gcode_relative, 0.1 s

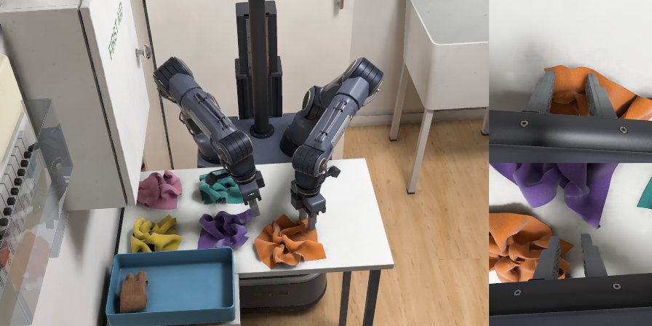R 519 -46 948, 0 17 -99, -98 -20 -4, 24. L 530 99 894, 1 0 -100, 91 41 1, 36. Base. Camera 1709 -53 2169, -75 -1 -66, 3 100 -5

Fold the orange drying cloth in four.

T2 G91 G1 X-0.3 Y-0.3 Z-0.3 A0.0 B0.3 C-0.4 S31.7
